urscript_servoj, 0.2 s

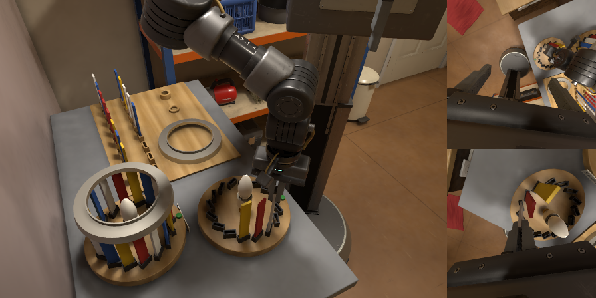R joints 88 22 -116 103 -64 -8 0, 472 -170 180, 0 0 -100, -17 -99 0, 5. L joints 148 -6 -131 99 -33 50 -160, 457 -1 546, 0 0 -100, 0 -100 0, 110. Torso joints 933. Base. Camera 954 -221 759, -72 -10 -68, -14 99 0
servoj([1.5316, 0.3758, -2.0280, 1.8030, -1.1210, -0.1421, 0.0054]) # right
rq_move(243) # right
servoj([2.5853, -0.1081, -2.2788, 1.7246, -0.5678, 0.8807, -2.7850]) # left
rq_move(0) # left
set_torso([0.933])
set_base([0.000, 0.000, 0.0000])

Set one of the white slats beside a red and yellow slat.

servoj([1.5213, 0.3740, -2.0314, 1.7928, -1.1145, -0.1496, -0.0032]) # right
rq_move(255) # right
set_base([0.000, 0.000, -0.0003])
